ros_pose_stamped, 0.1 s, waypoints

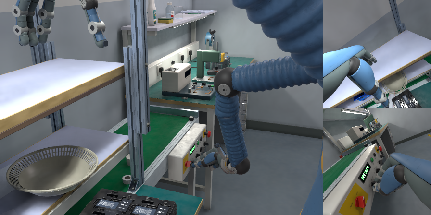R 649 -635 650, 85 -4 -53, -5 -100 -1, 0, tips 26 58 198, 31 90 200, 11 72 101, -19 69 90. L 747 136 1396, 0 0 -100, -100 0 0, 154, tips 26 17 196, 37 -167 198, 7 -168 200, -22 -169 194. Camera 222 790 1509, 37 -86 -35, -92 -39 -2
right_pose: {position: {x: 0.6491, y: -0.6351, z: 0.6504}, orientation: {x: 0.873, y: -0.026, z: 0.486, w: 0.009}}
right_gripper: {position: 0.0000}
right_thumb: {thumb_x: 0.0265, thumb_y: 0.0581, thumb_z: 0.1981}
right_index: {index_x: 0.0314, index_y: 0.0902, index_z: 0.2003}
right_middle: {middle_x: 0.0109, middle_y: 0.0718, middle_z: 0.1008}
right_ring: {ring_x: -0.0190, ring_y: 0.0693, ring_z: 0.0900}
left_pose: {position: {x: 0.7474, y: 0.1357, z: 1.3957}, orientation: {x: -0.707, y: 0.707, z: 0.001, w: 0.000}}
left_gripper: {position: 0.1536}
left_thumb: {thumb_x: 0.0265, thumb_y: 0.0173, thumb_z: 0.1964}
left_index: {index_x: 0.0371, index_y: -0.1671, index_z: 0.1985}
left_middle: {middle_x: 0.0070, middle_y: -0.1677, middle_z: 0.1996}
left_ring: {ring_x: -0.0221, ring_y: -0.1686, ring_z: 0.1937}

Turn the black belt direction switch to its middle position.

right_pose: {position: {x: 0.6425, y: -0.6343, z: 0.6563}, orientation: {x: 0.875, y: -0.025, z: 0.484, w: 0.007}}
right_gripper: {position: 0.0079}
right_thumb: {thumb_x: 0.0274, thumb_y: 0.0483, thumb_z: 0.1981}
right_index: {index_x: 0.0303, index_y: 0.1009, index_z: 0.2001}
right_middle: {middle_x: 0.0109, middle_y: 0.0718, middle_z: 0.1038}
right_ring: {ring_x: -0.0190, ring_y: 0.0673, ring_z: 0.0950}
left_pose: {position: {x: 0.7477, y: 0.1354, z: 1.3953}, orientation: {x: -0.707, y: 0.707, z: 0.001, w: 0.000}}
